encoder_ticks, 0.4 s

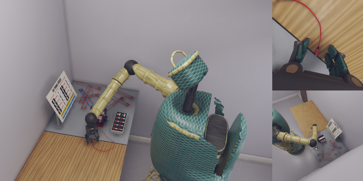R joints 85 33 63 105 76 63 -54, 654 -74 43, 1 0 -100, 76 65 0, 60. Torso joints 810. Base. Camera 56 934 1534, 21 -73 -65, -94 -34 8
3014,2422,2765,3247,2916,2765,1437,60,810,0,0,2048

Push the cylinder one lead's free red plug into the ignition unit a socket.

3012,2420,2765,3242,2917,2763,1435,26,810,0,0,2048
